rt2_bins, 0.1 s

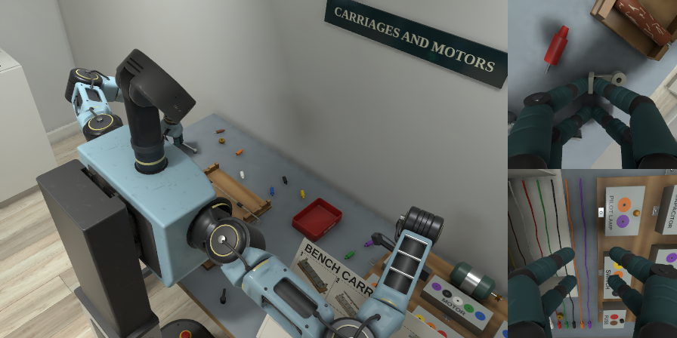R 362 -471 170, 0 0 -100, 100 -2 0, 36, tips 18 -26 131, 19 26 131, -19 26 131, -19 -27 131. L 398 478 19, -10 16 -98, -51 84 19, 0, tips 18 7 131, 19 -10 131, -19 -6 131, -19 6 131. Base. Camera -291 -622 1039, 54 52 -66, 71 -71 3

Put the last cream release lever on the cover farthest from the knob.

0 128 128 128 128 128 128 172 128 128 128 128 128 128 128 128 128 128 128 128 128 128 131 128 129 126 255 129 126 126 128 130 125 128 130 125 128 126 126 128 128 128
